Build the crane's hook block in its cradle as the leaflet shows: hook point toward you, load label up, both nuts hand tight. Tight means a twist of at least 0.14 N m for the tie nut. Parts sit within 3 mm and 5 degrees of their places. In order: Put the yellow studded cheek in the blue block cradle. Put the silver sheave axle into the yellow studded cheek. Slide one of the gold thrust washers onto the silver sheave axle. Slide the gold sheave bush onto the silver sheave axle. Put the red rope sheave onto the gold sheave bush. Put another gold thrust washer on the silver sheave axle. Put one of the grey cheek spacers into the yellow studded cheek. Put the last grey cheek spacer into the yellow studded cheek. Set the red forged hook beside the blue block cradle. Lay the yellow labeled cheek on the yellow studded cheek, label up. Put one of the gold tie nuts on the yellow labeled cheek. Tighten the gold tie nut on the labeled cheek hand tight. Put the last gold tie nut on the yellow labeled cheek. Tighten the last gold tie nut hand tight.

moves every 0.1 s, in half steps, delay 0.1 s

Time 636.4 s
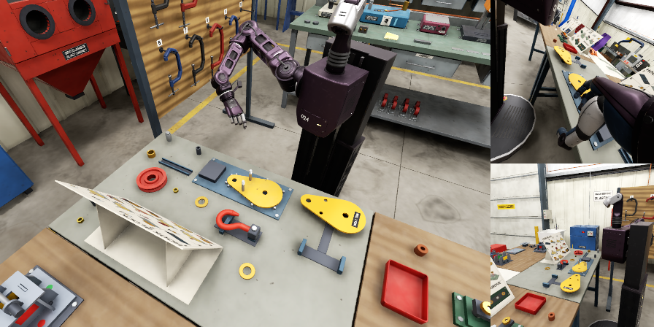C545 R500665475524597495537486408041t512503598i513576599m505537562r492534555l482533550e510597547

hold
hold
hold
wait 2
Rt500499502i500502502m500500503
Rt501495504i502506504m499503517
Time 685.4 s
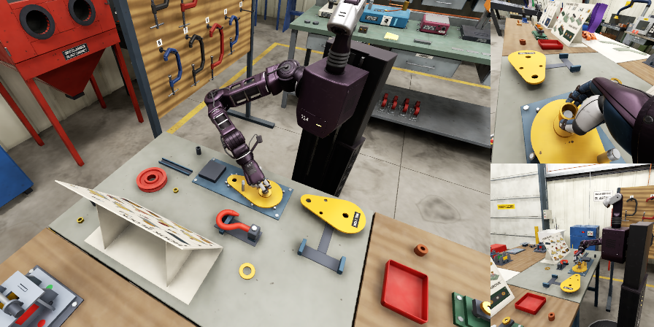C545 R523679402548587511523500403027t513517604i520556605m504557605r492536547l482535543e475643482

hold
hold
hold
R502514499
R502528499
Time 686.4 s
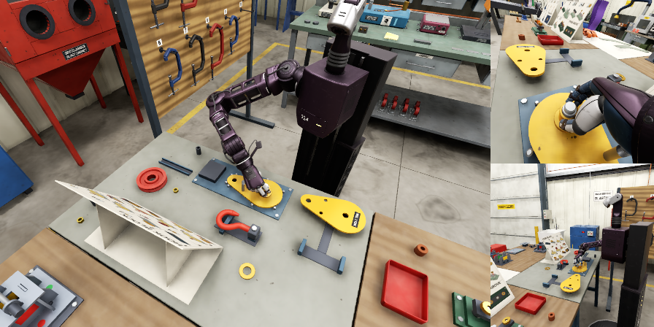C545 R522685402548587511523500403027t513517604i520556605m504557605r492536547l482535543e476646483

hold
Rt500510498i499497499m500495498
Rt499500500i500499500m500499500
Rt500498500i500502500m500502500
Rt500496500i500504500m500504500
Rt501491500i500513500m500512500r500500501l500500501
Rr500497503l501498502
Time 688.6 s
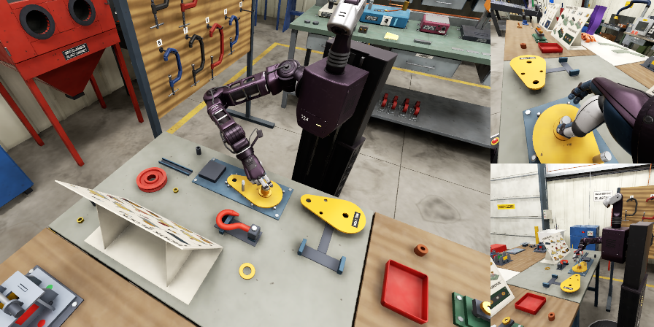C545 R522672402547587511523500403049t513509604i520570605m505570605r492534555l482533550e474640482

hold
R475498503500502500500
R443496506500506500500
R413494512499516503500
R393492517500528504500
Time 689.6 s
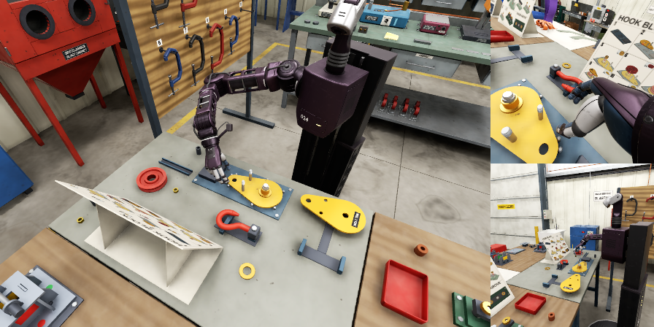C545 R480670407542590492479501402049t513509604i520570605m505570605r492534555l482533550e473631500

R373498517504552509500
R373500517504552509500
R373500517506550508500
R378502517506548508500
R379506514508550507500
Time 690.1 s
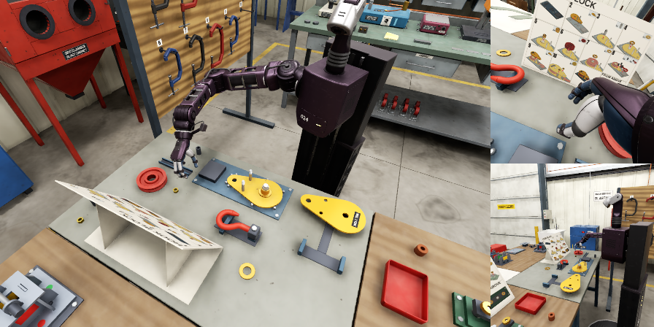C545 R446671412530593480439503421049t513509604i520570605m505570605r492534555l482533550e473629501

R379512514507550506500e493498470
R379520514507550506500e491502458
R382528513507546506500e491504447
R393532512507540506500
R409528509506528504500
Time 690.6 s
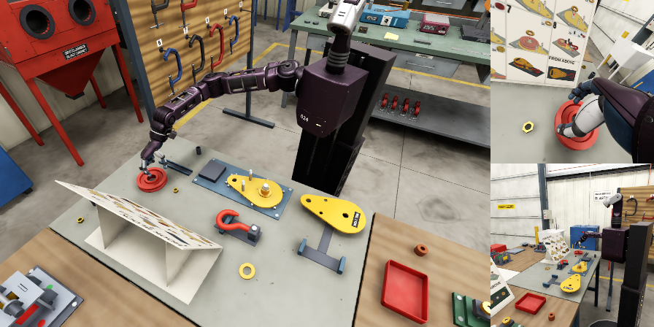C545 R415676416518595476412504453049t513509604i520570605m505570605r492534555l482533550e471629489

R428524507503516503500
R451516503502508504500
R471510500502504504500
R487506500
hold
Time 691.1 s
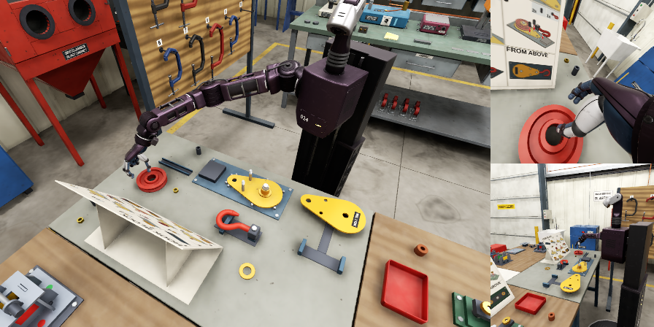C545 R402681417515596476409504460049t513509604i520570605m505570605r492534555l482533550e471631477

hold
hold
hold
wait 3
R504496500
hold
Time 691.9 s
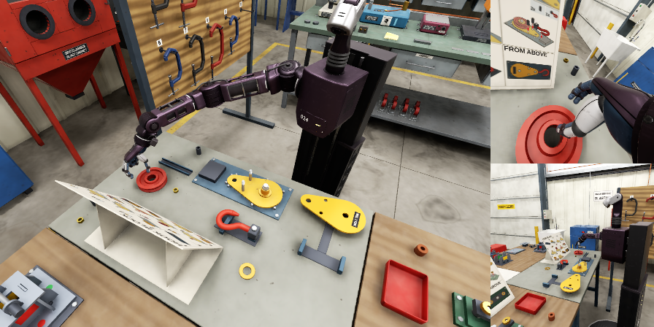C545 R402681417514596476408504460049t513509604i520570605m505570605r492534555l482533550e471631477

hold
hold
R502512499
R503526497
R502534495
R503534497
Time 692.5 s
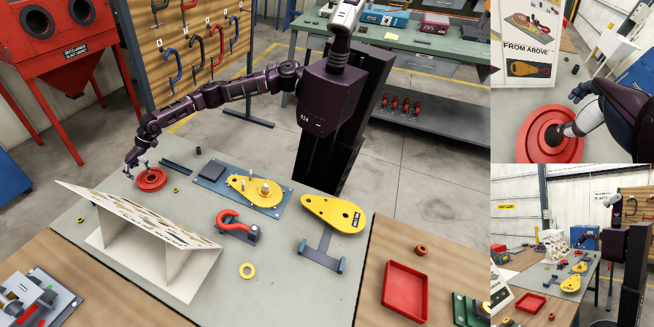C545 R402684417514596476408504460049t513509604i520570605m505570605r492534555l482533550e472633474

R502534499
R503536501
R504528500
R504516498
hold
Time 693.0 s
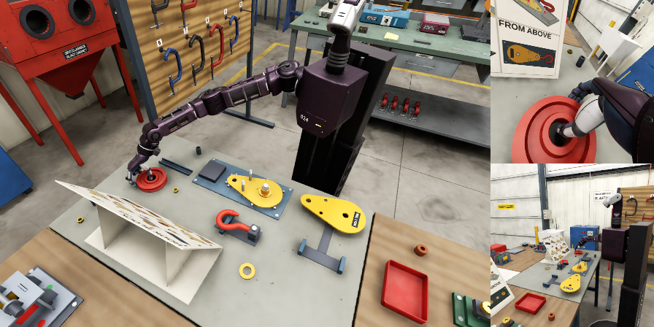C545 R402693416514596476409504460049t513509604i520570605m505570605r492534555l482533550e473636470

hold
R503500501
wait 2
Rt500505500i500495500m500495500
hold
Rt500505500i500495500
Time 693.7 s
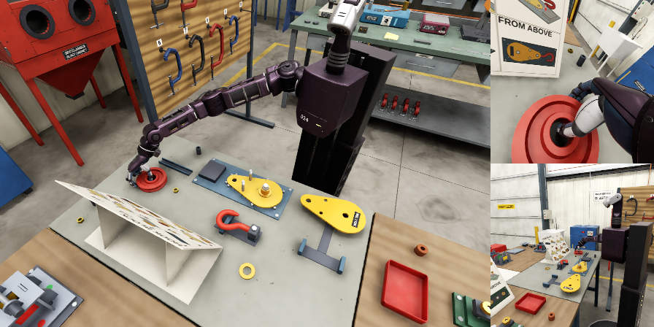C545 R402693416514596476408503460044t513511604i520567605m505568605r492534555l482533550e473636470

Rt500504500i500495500m500496500
Rt500504500i499500500m500496500
Rt500504500m500498500
Rt500507499i499495500m500497500
Rt502526493i499485498m499488497r500500498l500500498
Rt505540482i498476493m499479492
Rt506544478i498474492m499477491r500500497l501500498
Rt507545477i497473491m499475490l501500498
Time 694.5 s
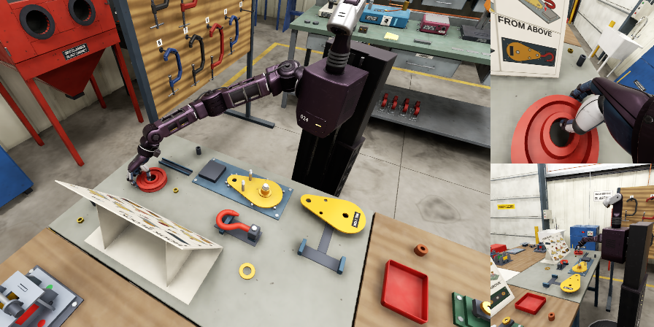C545 R402693416514596476409503460032t512518604i521563605m506563605r492534553l482533548e473636470

Rt506542479i497475492m499477491r500500498
Rt505535485i497479494m499481494r500500498l500500498
R504494500t506539482i497477493m499479492r500500498l500500498
R504488498t506543478i496474492m499477491r499500498
R504482498t507544476i496473491m499475490r499500498l500500498
R504472500r500501498
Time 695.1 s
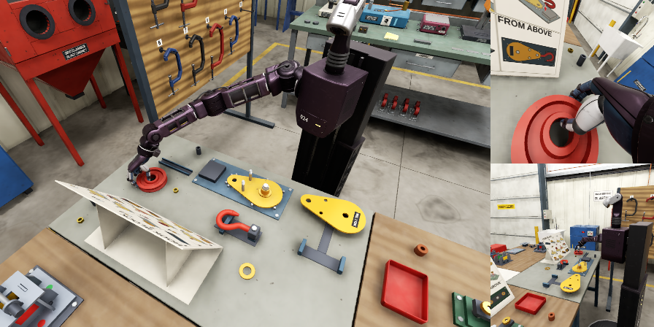C545 R402693416514596477409504460032t512518604i520563605m506563605r492534549l482533545e473636471

R503462501m498476490l500501499
R503456501t508545475r500501499l500501499
R503452501
R505460502
R505474502
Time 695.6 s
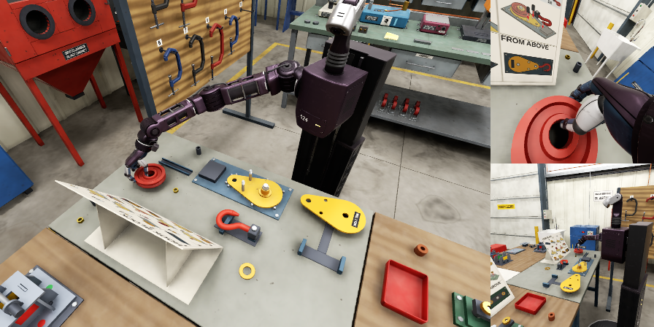C545 R401685416513596476408503460033t511517605i519563605m506562605r492535548l482534543e472633475

Rr500501499l500501499
R506490499
R506490499
R505490502501500497500
R505490502
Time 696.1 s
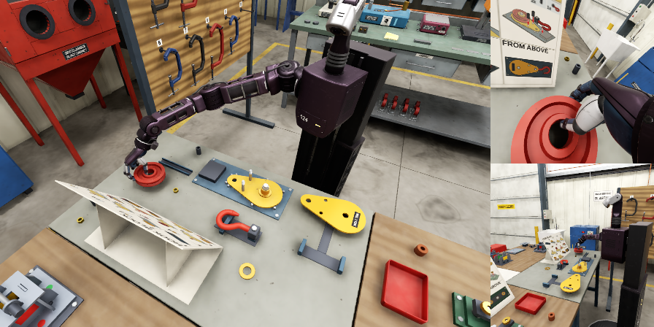C545 R401684416514596476408503460033t511517605i519563605m506562605r492536547l482535542e471632475

hold
hold
hold
R507490501
hold
R508490503
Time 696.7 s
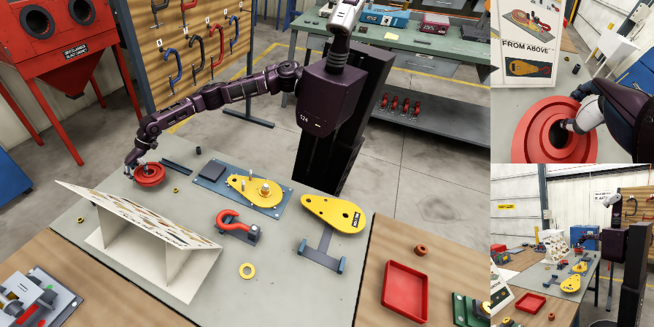C545 R402684416514596476408503460033t511517605i519563605m506562605r492536547l482535542e471632476

hold
hold
Rt509546475
R504486500
R504474500501500497500
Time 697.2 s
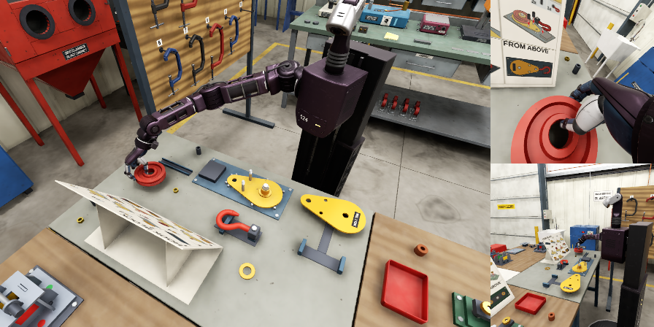C545 R402684416514596476408503460033t511517605i519563605m506562605r492536547l482535542e471632476

R507458501
R510446502502498499500
R516436501502494499500e496472520
R527424496501488497500e494468525
R547424492501482497500e497468537
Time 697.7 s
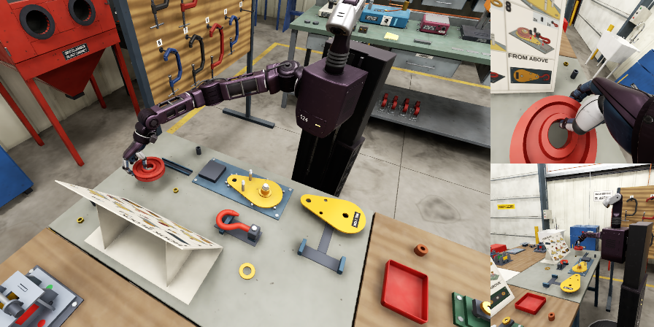C545 R403673416515596477410503457033t512517605i519563605m506562605r492536547l482535542e470627481

R567438489501480497500e501478544
R584454485501478497500e504486547
R593474486501474497500e506500541
R595486482501472497500e505498535
R595492482501472497500
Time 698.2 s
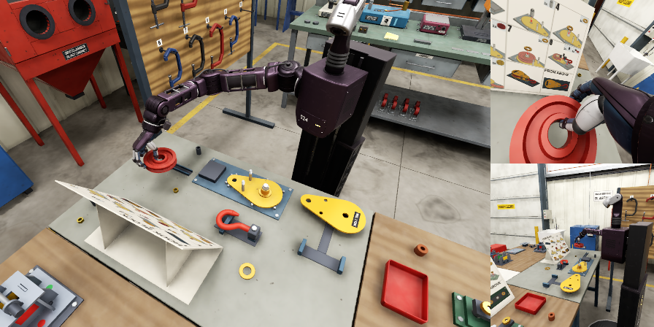C545 R422662413518596480420503440033t512517605i519563605m506562605r492536547l482535542e471624492

R597492481500472496500
R598492483500472496500
R595492482501474497500
R597494481501474497500
R597494481501472497500
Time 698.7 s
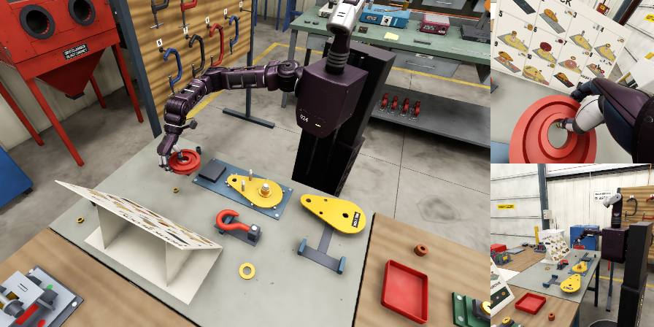C545 R446662408523596485436503423033t512517605i519563605m506562605r492536547l482535542e472625497

R595494482501472497500
R595494482501472497500
R597494481501472497500
R595494482502474499500e497500484
R597494481504474498500e495500476
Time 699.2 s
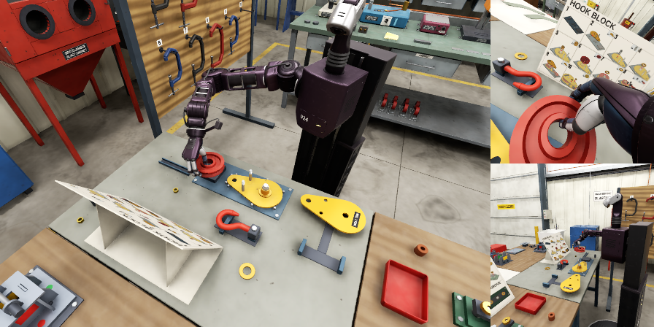C545 R470662404526596490457503410033t512517605i519563605m506562605r492536547l482535542e471627496

R595492480503472497500e495504471
R595494480501472497500e496508469
R595494482502474499500e496506467
R595494482502474499500t508546474i499475492m499478491e497508460
R595492482502474499500e498508453
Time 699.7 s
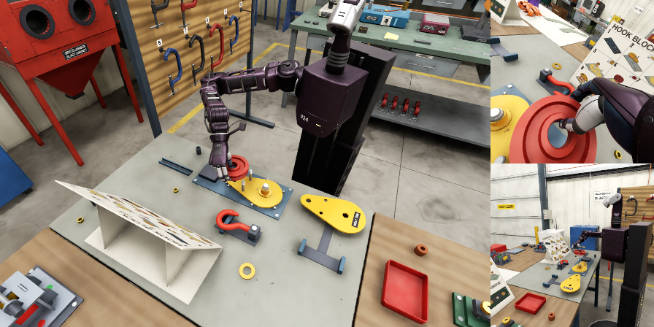C545 R494663399528596497479503402033t512517605i519562605m506562605r492536547l482535542e471629487

R595494482502474499500e500510447
R594502483502476499500e503512444
R594510483502478499500e506518442
R579526485502482499500e510524449
R561540489502488499500e512530464
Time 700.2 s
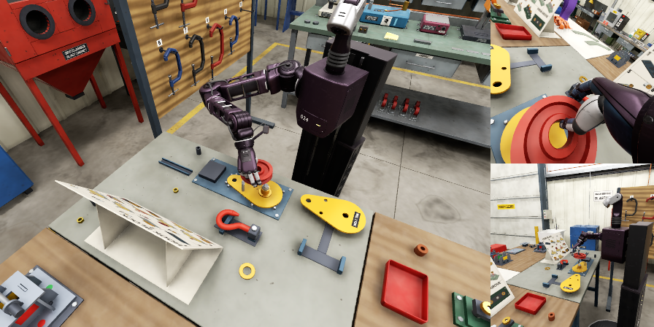C545 R517665395528596503501503400032t511517605i523562605m507562605r492536547l482535542e472634474

R537542494502494499500e512528479
R517532499502496499500e508520494
R506518499e504508498
R503506501t510546474i495477492m497477490e502504499
Re499498498
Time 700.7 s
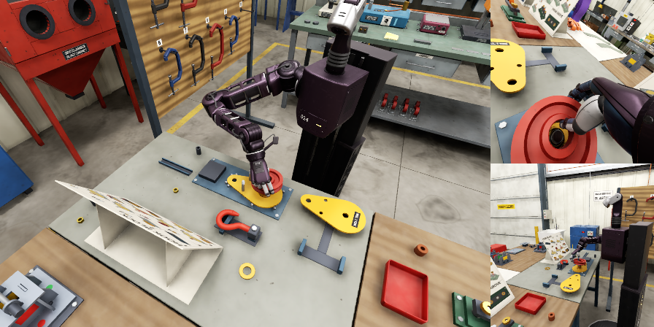C545 R524674393529596504505503400032t511517605i523562605m507562605r492536547l482535542e474639472

hold
R502492499503500501500i497476492m501479492
R502494499503500503500
hold
hold
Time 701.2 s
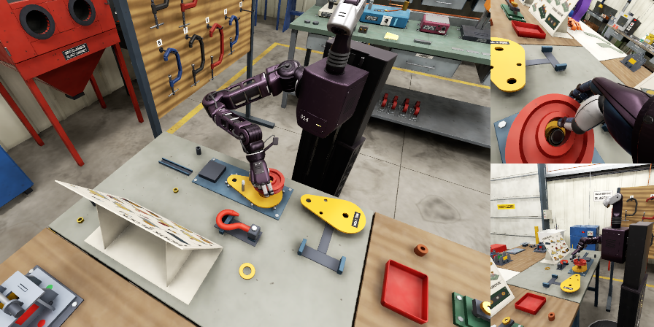C545 R524674393528596505505503400032t515517605i522562605m505561605r492536547l482535542e474639471

R496496500503502501500
R488498499
R490498498
R497496497
R502494499503500501500
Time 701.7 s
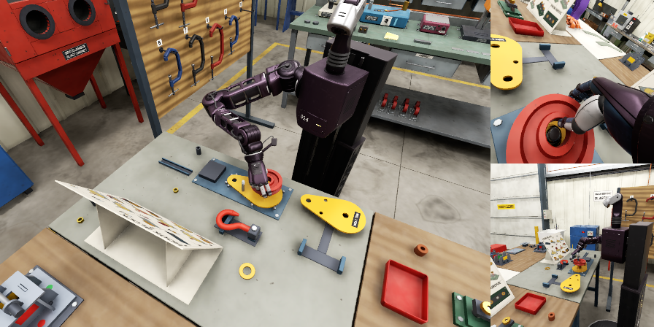C545 R522675393527596504504503400032t515517605i522562605m506562605r492536547l482535542e474639472

R503494501
R503494501
hold
Rt505546474
hold
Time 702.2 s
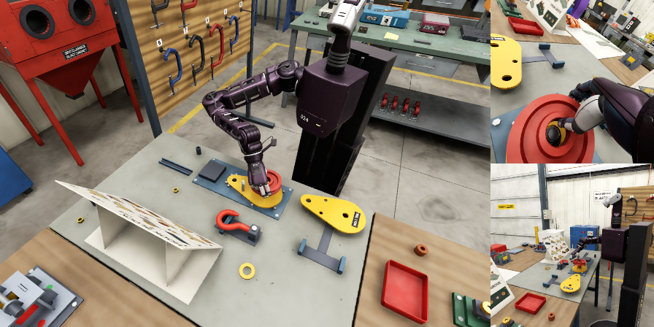C545 R521675393527596505504504400032t515517605i522562605m506562605r492536547l482535542e474639472

R502494499
R500496500
hold
hold
hold
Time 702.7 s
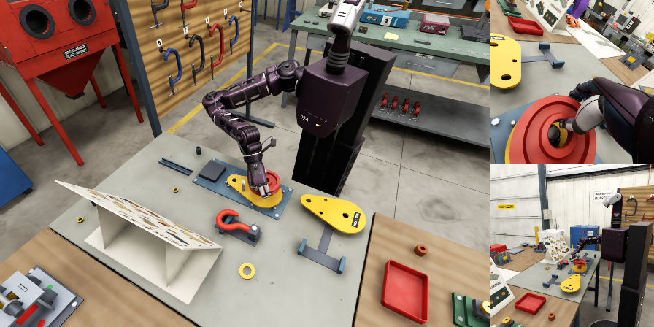C545 R521676393527596505505504400032t512517605i522562605m506562605r492536547l482535542e474639472

R507492501503502501500
R512490501504504500500
R511496499508504503500
R505502497509502505500
R503506497511500506500
R504506498511500506500
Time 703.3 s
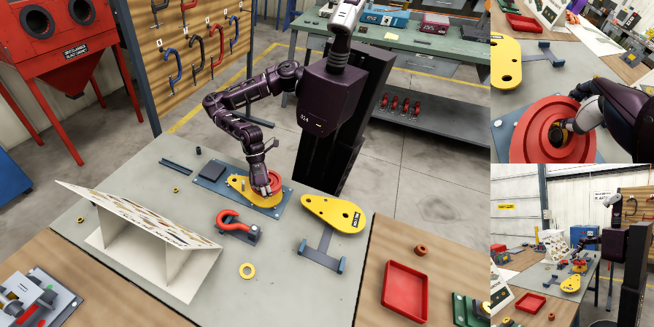C545 R522676393525596508502507400032t512517605i522562605m506562605r492536547l482535542e474639469

R504504498t509546474m498477491
R502504499
R503504501
R503504501i496475492m501479492
R503502501
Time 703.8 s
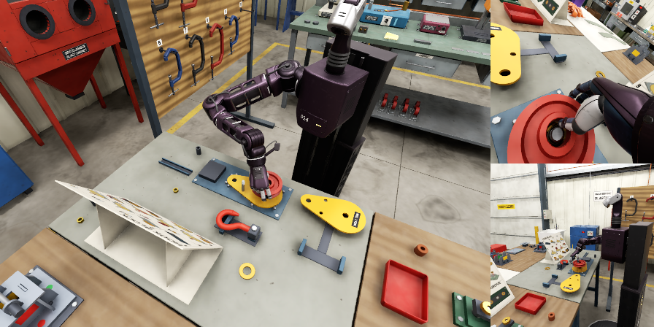C545 R522679393524597511502511401032t514517605i522562605m503561605r492536547l482535542e475640468

R502502499
R503502501
R503500501
R503498501
hold
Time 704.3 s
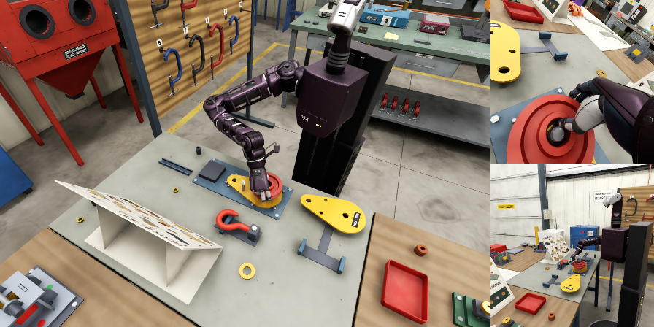C545 R522681393524597511502511401032t514517605i522562605m504562605r492536547l482535542e475641468

hold
hold
R501494502
hold
R501494502
R501494502
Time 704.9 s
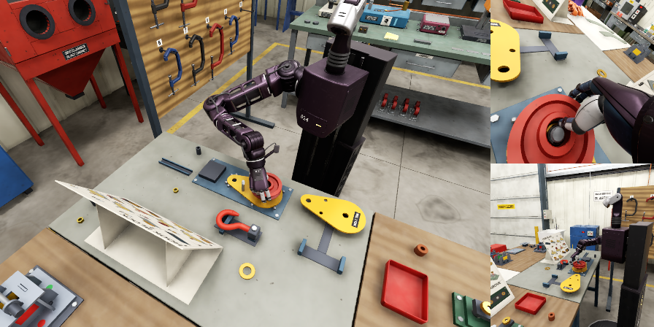C545 R522681393524597511502511401032t514517605i522562605m504562605r492536547l482535542e475641469

hold
R501496502
Rt505546474i495474491m500479491
R503496501
hold
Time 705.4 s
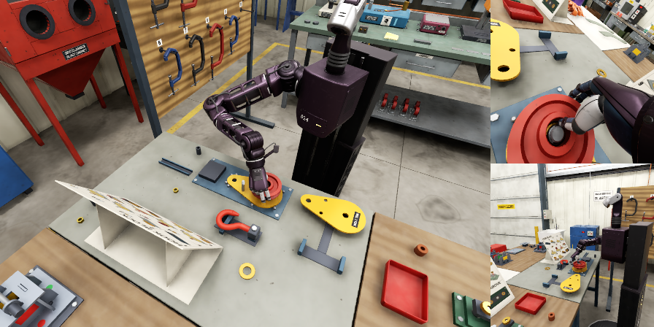C545 R522681393524597511502511401032t514517605i520563605m503562605r492536547l482535542e475641469

hold
hold
R504498500500500500500t502526492i499486497m501489497
R504498498t501500500i500499500m500499500
R503496497t500498500i500502500m500502500
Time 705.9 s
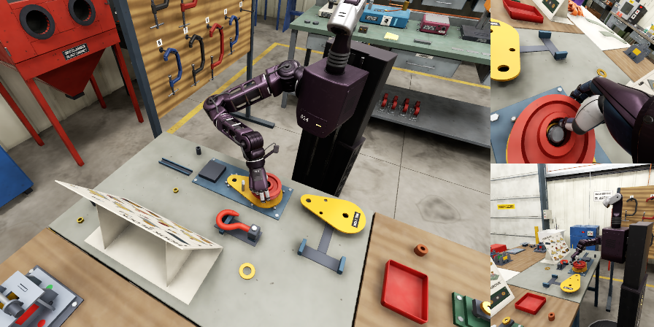C545 R522682393524597510502510401033t513517605i520563606m503562605r492536547l482535542e475641469

R503496497t500496500i500504500m500504500
R502496495t500492499i500506500m500506500r500500501l500500501
R502498495t500493500i500503500m501504500r500497503l501498504
R503498497t499497500i500498500m502499500r500498505l500499503
R504498498t499500500r500499503l500499505
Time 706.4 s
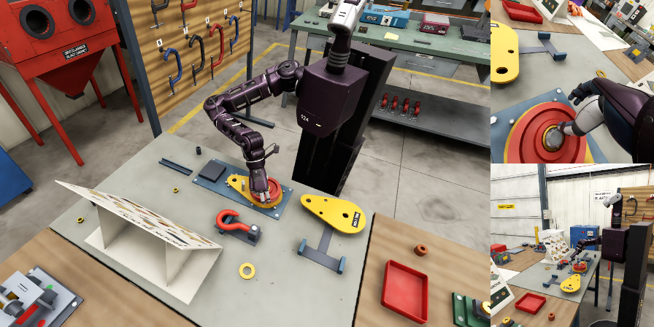C545 R522681392524597511502511401045t513511604i520569606m504568605r492534549l482534545e475641467

R502492499t499501500r500500502
R502484499t499501500r500500502l501499503
R502466499t500502500l501499502
R502452499r500500502
R504452500r500500502l500500501
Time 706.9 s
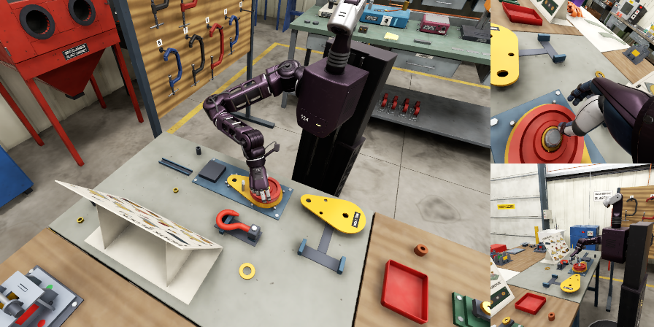C545 R522676392524597511502511401041t512512604i520566606m505566605r492533553l482533550e474638466

R503464501
R502480499r500500501
R502490499r500500501
Re497490499
hold
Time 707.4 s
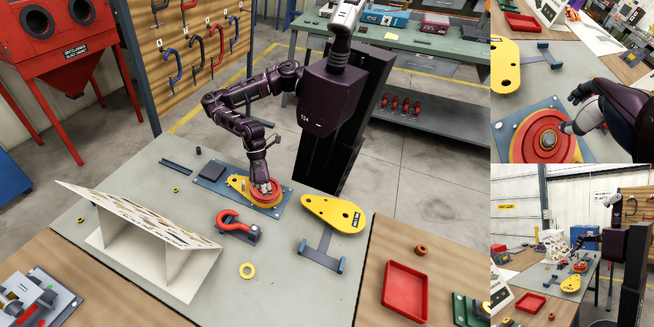C545 R522669392524597511502511401040t513513604i520566606m505566605r492533555l482533550e473635465

hold
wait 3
Rt500498501i500503501m500496498
Rt500490501i498511501m499483489
Rt500483500i495518499m499476476
Rt500481498i495518497m500478466
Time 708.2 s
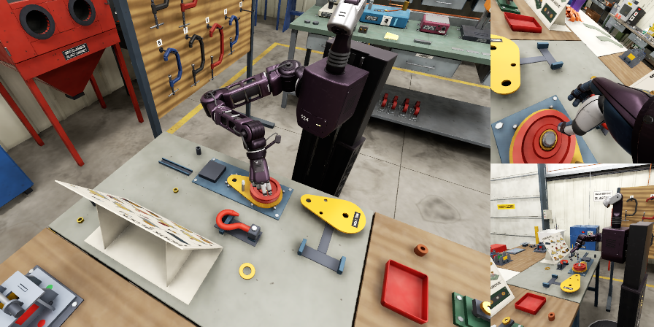C545 R522670392524597511502511401044t512507606i519574607m504553598r492533555l482533550e473634466

Rt500486497i495512497m501488473
Rt500492498m501496484
Rm501499493
Rm500500496
hold
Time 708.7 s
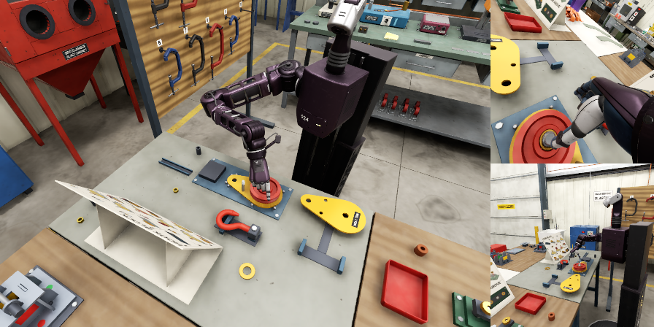C545 R522670392524597511502511401061t512489603i513589604m505536564r492533555l482533550e473634466

hold
R494496472500502500500t501507501i500492500
R485494443498506501500t501512497i500489498
R475492412496514502500t500511496i500490495
R469490395496522500500t499506494i500494494
